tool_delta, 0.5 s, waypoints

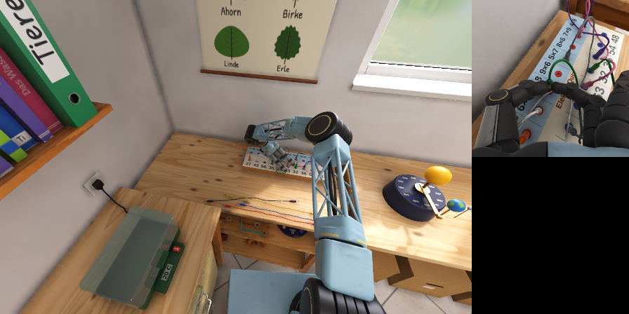R 293 856 868, 72 68 15, 21 0 -98, 4, tips 0 -16 159, 30 124 157, 0 11 161, -30 126 155. Base. Camera 934, 0 72 70, 100 0 0

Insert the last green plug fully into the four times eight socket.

R523496524500500500496t500516490i500501499m500475483 B500500500
